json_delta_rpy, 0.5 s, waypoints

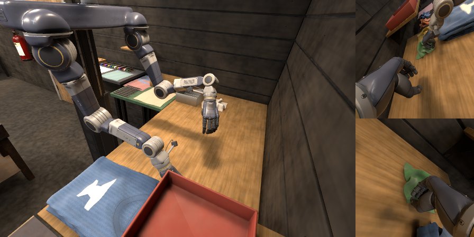R 545 -162 819, 4 -1 -100, 98 -17 4, 2, tips 16 42 121, 21 58 124, 4 60 123, -13 60 121, -28 61 109. L 547 113 984, 3 -6 -100, -43 90 -7, 34, tips 15 -22 124, 21 -71 125, 4 -72 125, -12 -72 122, -28 -75 109. Base. Camera 701 -535 1469, -36 75 -55, 89 46 5

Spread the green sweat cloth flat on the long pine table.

{"right": {"position": {"x": -0.5, "y": -0.1, "z": -5.3}, "rotation": {"roll": 0.3, "pitch": 0.8, "yaw": -0.1}, "grip": 0.00, "thumb": {"thumb_x": 0.7, "thumb_y": 7.1, "thumb_z": -2.3}, "index": {"index_x": 0.4, "index_y": -5.6, "index_z": -0.9}, "middle": {"middle_x": 0.0, "middle_y": -3.4, "middle_z": 1.1}, "ring": {"ring_x": -0.1, "ring_y": -5.2, "ring_z": 0.2}, "little": {"little_x": 0.3, "little_y": -3.6, "little_z": 0.0}}, "left": {"position": {"x": 0.3, "y": -0.2, "z": -0.1}, "thumb": {"thumb_x": 0.0, "thumb_y": 0.4, "thumb_z": 0.0}, "index": {"index_x": 0.0, "index_y": -0.5, "index_z": 0.0}, "middle": {"middle_x": 0.0, "middle_y": 0.1, "middle_z": 0.0}, "ring": {"ring_x": 0.0, "ring_y": 0.1, "ring_z": 0.0}, "little": {"little_x": 0.1, "little_y": 0.3, "little_z": 0.0}}, "base": {"forward": -0.2, "left": -0.2, "turn_left": 0.0}}
